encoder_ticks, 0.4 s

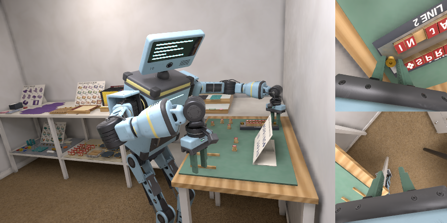R joints 114 54 -77 85 -90 104 39, 540 -373 214, 0 1 -100, -14 -99 -1, 36. L joints 89 64 -67 66 -99 87 70, 519 569 48, 1 -1 -100, -94 34 -1, 26. Torso joints 445. Base. Camera 941 -953 633, -64 71 -29, 76 64 -11
3348,2661,1169,3016,1028,3235,2497,36,3059,2782,1283,2802,920,3038,2844,26,445,0,0,2048

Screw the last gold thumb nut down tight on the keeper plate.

3348,2661,1169,3015,1028,3235,2496,36,3040,2774,1314,2799,903,3051,3461,26,445,0,0,2048
